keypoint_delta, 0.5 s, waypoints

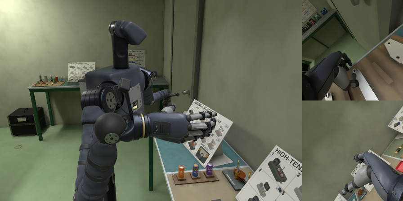R 109 201 510, 62 4 79, 79 1 -62, 96, tips 15 -12 123, 21 106 124, 4 106 125, -13 107 122, -28 104 102. L 164 685 1749, 10 99 -8, -3 -7 -100, 15, tips 17 -25 106, 17 -68 108, 6 -43 74, -10 -40 66, -21 -39 59. Base. Camera 711, 0 32 95, 100 0 0

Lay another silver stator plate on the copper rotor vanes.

R500500500 L500522500501499495501499504t500500500i500500500m500500499r500499500l500500500 B500500500
